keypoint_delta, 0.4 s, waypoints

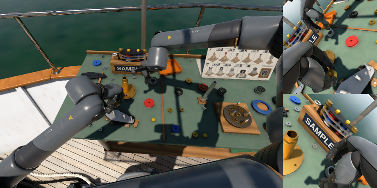R 23 494 469, 0 100 0, -18 0 98, 47, tips 17 14 124, 26 78 125, 6 78 125, -13 40 66. L -111 494 309, -2 100 -1, -50 -2 -86, 13, tips 17 -33 123, 25 -62 125, 6 -62 125, -13 -42 57. Base. Head -10 54. Camera 609, 0 81 59, 100 0 0

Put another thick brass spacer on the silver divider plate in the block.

R500499499500501496498501505t499500500i500501500m500499500r500500500 L428502502509500509490500491t502482494i499510497m500508496r500501501
